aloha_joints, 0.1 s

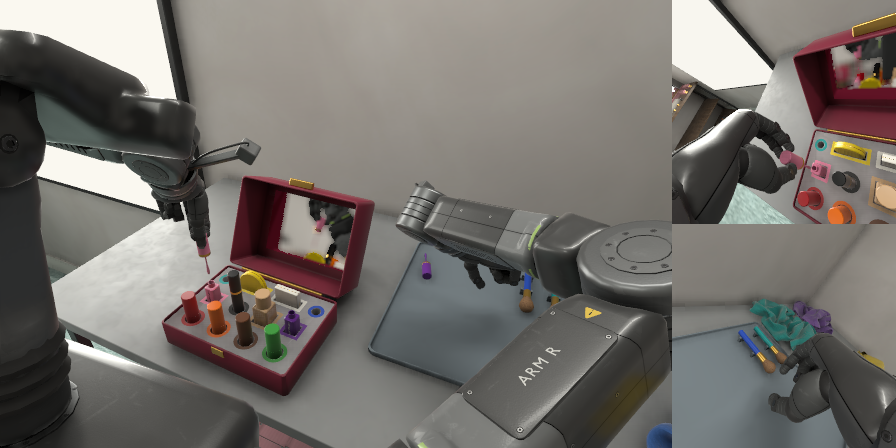R joints 128 38 -122 96 60 -95 124, 619 -328 89, 21 -19 -96, 37 -89 26, 17, tips 15 24 124, 15 69 126, 7 43 74, -10 40 66, -21 39 60. L joints 153 31 -114 122 97 -92 119, 445 146 184, 0 0 -100, -78 -62 1, 13, tips 15 -33 124, 24 -61 125, 6 -60 125, -10 -42 56, -22 -41 52. Torso joints 144. Base. Camera -7 -254 559, 80 29 -53, 34 -94 0
[2.677, 0.544, -1.989, 2.127, 1.685, -1.602, 2.070, 0.13, 0.015, -0.033, 0.124, 0.024, -0.061, 0.125, 0.006, -0.060, 0.125, -0.010, -0.042, 0.056, -0.022, -0.041, 0.052, 2.228, 0.667, -2.124, 1.676, 1.048, -1.660, 2.170, 0.18, 0.015, 0.024, 0.124, 0.015, 0.069, 0.126, 0.007, 0.043, 0.074, -0.010, 0.040, 0.066, -0.021, 0.039, 0.060, 0.144, 0.000, 0.000, 0.000]

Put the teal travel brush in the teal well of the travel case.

[2.675, 0.543, -1.990, 2.127, 1.684, -1.601, 2.071, 0.00, 0.016, -0.041, 0.122, 0.023, -0.057, 0.124, 0.006, -0.056, 0.123, -0.011, -0.042, 0.057, -0.021, -0.041, 0.052, 2.172, 0.670, -2.099, 1.452, 1.094, -1.592, 2.132, 0.18, 0.015, 0.024, 0.124, 0.015, 0.069, 0.126, 0.006, 0.043, 0.074, -0.010, 0.040, 0.066, -0.021, 0.039, 0.060, 0.144, 0.000, 0.000, 0.000]
